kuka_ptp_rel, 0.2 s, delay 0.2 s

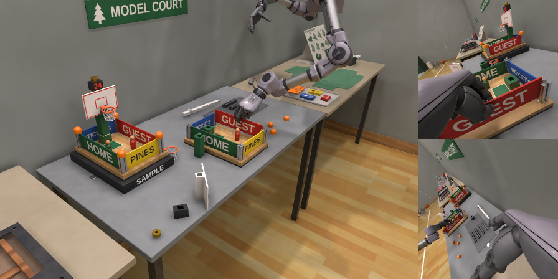R joints 1 50 128 97 -82 44, 349 -213 410, -57 67 -48, 82 38 -43, 96, tips 15 -12 123, 26 105 124, 5 106 125, -16 106 122, -40 102 103. L joints -31 26 91 -32 -40 114, 302 503 102, 34 -2 -94, -37 -92 -11, 0, tips 15 -42 122, 21 -55 124, 5 -55 124, -12 -43 56, -28 -39 51. Torso joints 662. Base. Camera 20 1845 753, 26 -83 -49, -95 -31 1

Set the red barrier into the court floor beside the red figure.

R: PTP_REL {A1 -0.03, A2 0.09, A3 0.01, A4 0.05, A5 0.06, A6 -0.02}
L: PTP_REL {A1 0.26, A2 -0.19, A3 -0.84, A4 -0.55, A5 0.55, A6 0.44}
